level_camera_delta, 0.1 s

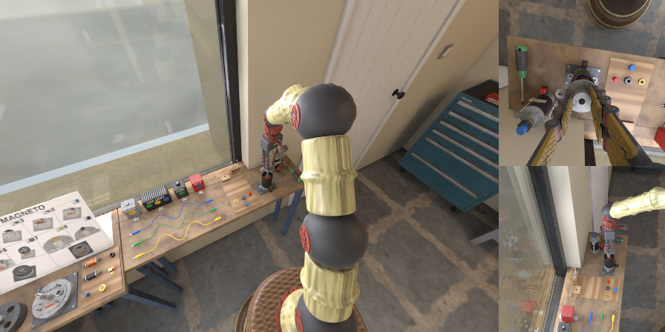R 99 740 644, 0 100 0, -78 0 -62, 28. Camera 947, 0 76 65, 100 0 0

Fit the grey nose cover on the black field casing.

R498512500500499500490
